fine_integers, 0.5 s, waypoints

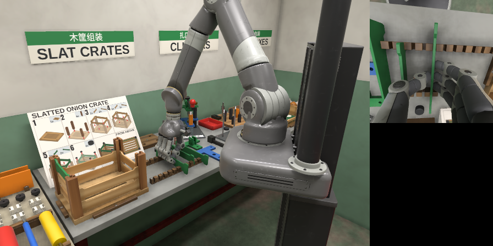R 426 -150 39, 4 6 -100, 51 86 7, 3, tips 0 -11 175, 30 15 178, 0 15 178, -30 14 178. Base. Camera 54 801 570, 29 -89 -34, -95 -31 0
42569,-15014,3917,8295,30096,1066,262,0,-1139,17519,3034,1463,17833,0,1453,17832,-3034,1443,17828,0,0,0

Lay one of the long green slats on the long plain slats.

42702,-14882,5654,8306,30094,1055,0,0,29,16946,3034,594,17548,0,580,17543,-3034,571,17542,-4,-1,2
